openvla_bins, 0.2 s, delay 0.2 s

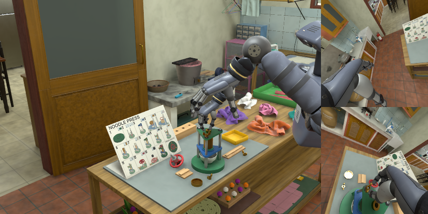R 226 103 1670, 4 93 37, -97 13 -22, 9, tips 15 30 124, 15 64 125, 6 43 74, -10 41 66, -21 39 60. L 161 18 1010, 3 93 37, 97 7 -25, 96, tips 15 12 123, 21 -106 124, 4 -106 125, -13 -107 122, -28 -104 102. Base. Camera 978, -3 -93 -37

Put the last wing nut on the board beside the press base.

128 128 128 131 209 160 24 128 128 128 128 128 128 128 128 128 128 128 128 128 128 128 128 128 128 128 128 128 255 128 128 128 128 128 128 128 128 128 128 128 128 128 128 128 128 128 128
